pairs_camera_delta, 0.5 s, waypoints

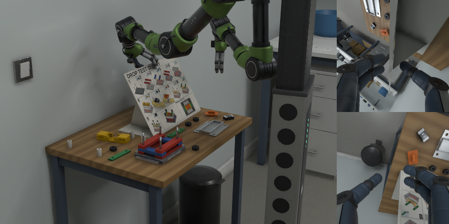R 246 -208 2478, 0 94 33, -20 32 -92, 37, tips 0 -27 145, 12 27 146, -12 27 146. L -78 -205 2349, 67 59 45, -71 33 62, 25, tips 0 21 145, 12 -21 146, -12 -22 146. Base. Camera 848, 0 -94 -34

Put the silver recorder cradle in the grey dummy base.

R: position x=+0 y=+0 z=+0 grip=-1 thumb thumb_x=+0 thumb_y=+0 thumb_z=+0 index index_x=+0 index_y=-1 index_z=+0 middle middle_x=+0 middle_y=+0 middle_z=+0 | L: position x=-10 y=-18 z=-1 rotation rx=+0.1 ry=+0.3 rz=+0.4 grip=+4 thumb thumb_x=+0 thumb_y=+3 thumb_z=+0 index index_x=+0 index_y=-2 index_z=+0 middle middle_x=+0 middle_y=-2 middle_z=+0 | base forward=+0 left=+0 turn_left=-0.1
